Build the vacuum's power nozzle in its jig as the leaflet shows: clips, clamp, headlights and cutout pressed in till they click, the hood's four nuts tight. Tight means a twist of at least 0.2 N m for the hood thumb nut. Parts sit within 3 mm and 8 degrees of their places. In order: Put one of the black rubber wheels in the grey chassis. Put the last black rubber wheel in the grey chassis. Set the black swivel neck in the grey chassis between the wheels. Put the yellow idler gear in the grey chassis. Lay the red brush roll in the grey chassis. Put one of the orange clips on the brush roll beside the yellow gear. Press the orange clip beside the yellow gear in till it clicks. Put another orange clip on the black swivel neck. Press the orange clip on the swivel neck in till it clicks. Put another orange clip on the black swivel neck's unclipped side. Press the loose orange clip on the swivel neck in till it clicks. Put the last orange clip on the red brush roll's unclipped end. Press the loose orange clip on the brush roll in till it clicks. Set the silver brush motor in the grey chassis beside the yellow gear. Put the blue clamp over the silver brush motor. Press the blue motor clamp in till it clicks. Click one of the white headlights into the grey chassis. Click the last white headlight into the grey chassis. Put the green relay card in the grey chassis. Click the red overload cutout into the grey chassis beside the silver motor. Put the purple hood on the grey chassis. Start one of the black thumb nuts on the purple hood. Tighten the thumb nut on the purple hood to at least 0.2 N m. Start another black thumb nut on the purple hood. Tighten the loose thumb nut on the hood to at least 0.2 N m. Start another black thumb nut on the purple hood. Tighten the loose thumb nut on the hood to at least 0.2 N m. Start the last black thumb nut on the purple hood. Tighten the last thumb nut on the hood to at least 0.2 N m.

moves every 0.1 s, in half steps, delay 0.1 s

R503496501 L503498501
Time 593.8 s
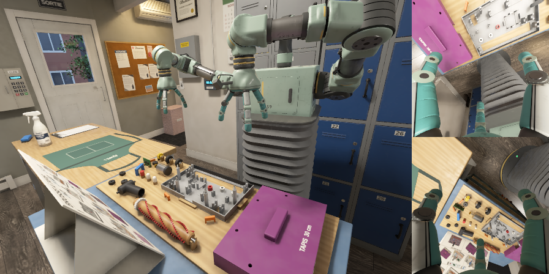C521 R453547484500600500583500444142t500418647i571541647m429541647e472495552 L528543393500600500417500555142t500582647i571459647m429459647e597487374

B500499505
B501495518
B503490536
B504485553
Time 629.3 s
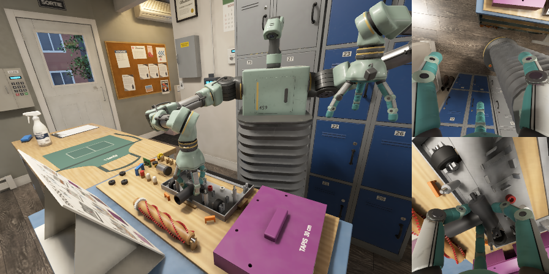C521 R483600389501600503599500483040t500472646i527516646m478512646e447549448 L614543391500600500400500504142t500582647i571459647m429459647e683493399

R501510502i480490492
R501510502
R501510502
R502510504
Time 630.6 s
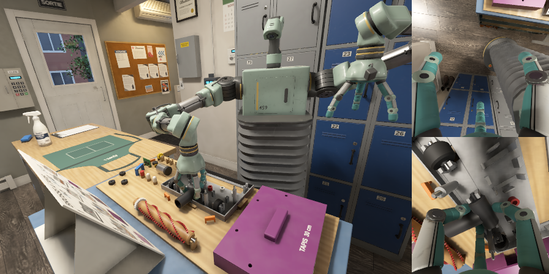C521 R483604389500600503599500483043t500471646i529517647m477512646e448551448 L614543390500600500400500504142t500582647i571459647m429459647e683493399

R498434505500498500500t500501500i499500500m500501500
R488406521498486501500t500501500i499499500m500501500
R474396546498472501500t500501500i497498500m498502500
R453416581498454501500t500499500
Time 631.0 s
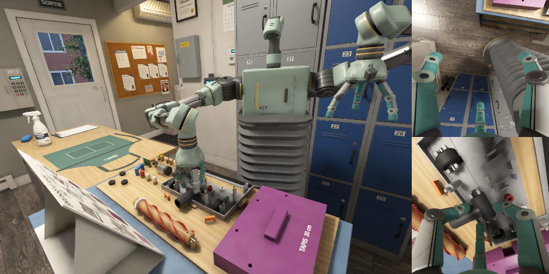C521 R483596390500600502599500485046t500470646i529517647m475514646e447546448 L614543390500600500400500504142t500582647i571459647m429459647e683493399

R435444609500442500500i499499500
R425474630500432500500t500499501
R421488634500430500500
R420496637500428500500
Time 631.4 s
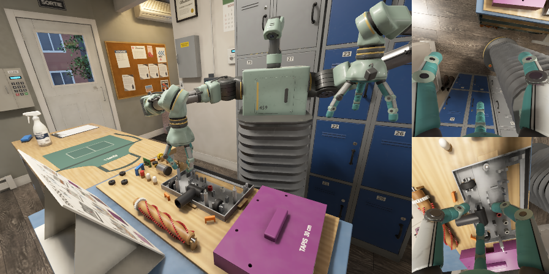C521 R473584405499600501599500515047t500469646i528516647m473516646e438537464 L614543391500600500400500504142t500582647i571459647m429459647e683493399

R420498637502430499500t500499500
R422498636502430499500
R421498634500430500500
R421498634499428498500
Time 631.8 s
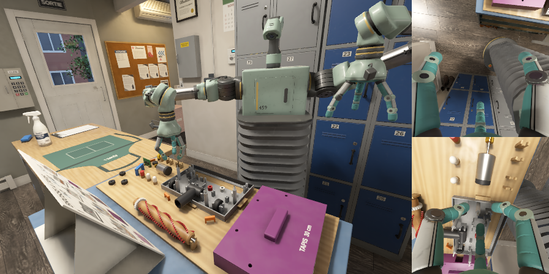C521 R460584428499600501585500553048t500468647i528516647m473516646e434532492 L614543391500600500400500504142t500582647i571459647m429459647e683493399

R422498636499428498500
R422498636500428500500e544466650
R423502633500430500500
R426514627500432500500
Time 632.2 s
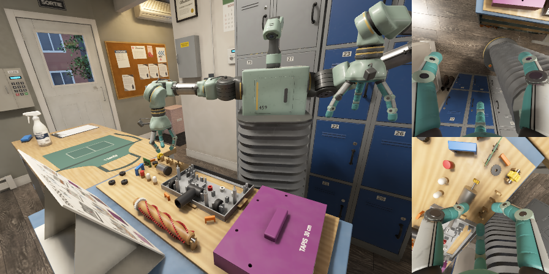C521 R446584451500600500556500583048t500468647i528516647m473516646e439525521 L613543391500600500400500504142t500582647i571459647m429459647e683493399

R434530615500436500500
R454550583500452500500
R474558548500470500500
R492544520
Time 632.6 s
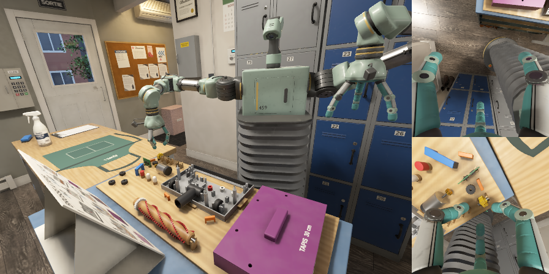C521 R434589470500600500522500598048t500468647i528516647m473516646e448520539 L614543391500600500400500504142t500582647i571459647m429459647e683493399

R498522505
hold
hold
hold
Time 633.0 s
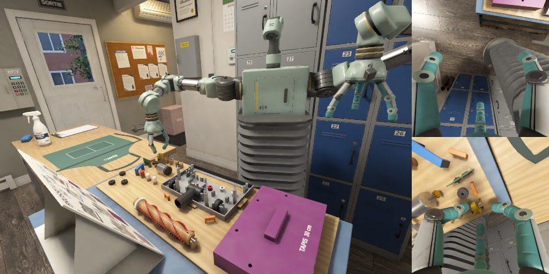C521 R433595472500600500517500599048t500468647i528516647m473516646e448520539 L613543390500600500400500504142t500582647i571459647m429459647e683493399

hold
hold
R503498501
R504498500
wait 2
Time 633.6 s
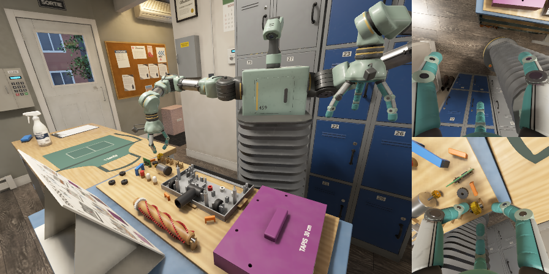C521 R433595472500600500517500599048t500468647i528516647m473516646e448520539 L613543391500600500400500504142t500582647i571459647m429459647e683493399

hold
R503512501
R500528500
R500540500
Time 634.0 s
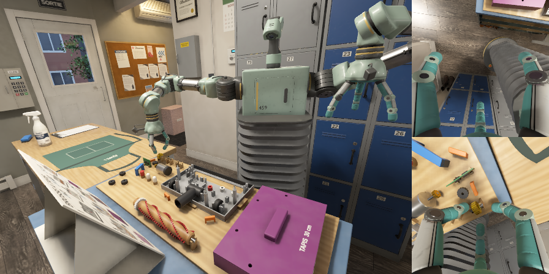C521 R433596472500600500517500599048t500468647i528516647m473516646e448520539 L614543391500600500400500504142t500582647i571459647m429459647e683493399

R500540500e492516488
R501530502
R503520501
hold
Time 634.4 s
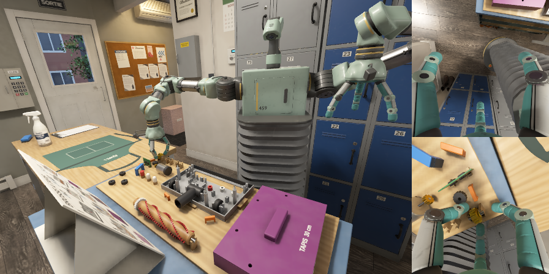C521 R433603472501600500517500599048t500468647i528516647m473516646e447522538 L613543391500600500400500504142t500582647i571459647m429459647e683493399

R503502501
hold
Rt500504500i496498500m503498500
Rt500505500m504498500
Rt500505500i496498500
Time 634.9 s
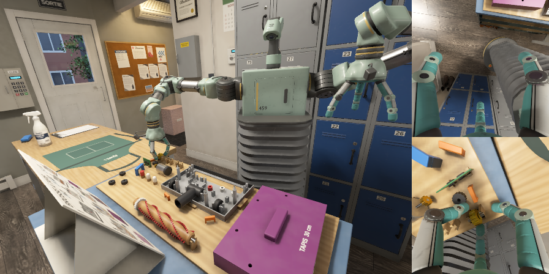C521 R433604472500600500517500599047t500468647i527516647m473515646e447523537 L613543391500600500400500504142t500582647i571459647m429459647e683493399

Rt500505500i496497500m504498500
Rt500505500i496497500m504498500
Rt500505500i496497500m504498500
Rt500505500i495498500m501499500
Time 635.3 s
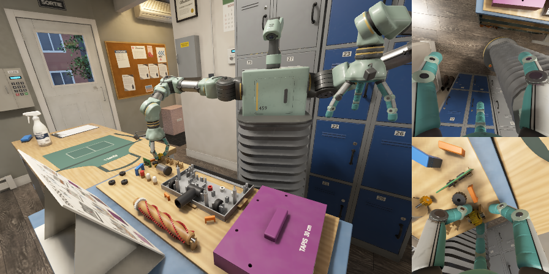C521 R433604472500600500517500599035t500475647i522513647m477513646e447523537 L613543391500600500400500504142t500582647i571459647m429459647e683493399

Rt500501500i495498500m499500500
Ri495498500
Ri495497500
Ri496497500
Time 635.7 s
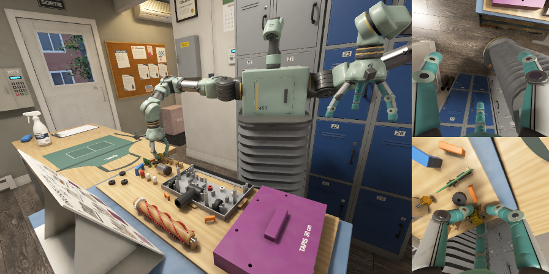C521 R433604472500600500517500599030t500477647i517510647m477513647e447523537 L613543391500600500400500504142t500582647i571459647m429459647e683493399

Ri495497500
Ri495497500
Ri495497500
Rt500502499i498499498m502499499
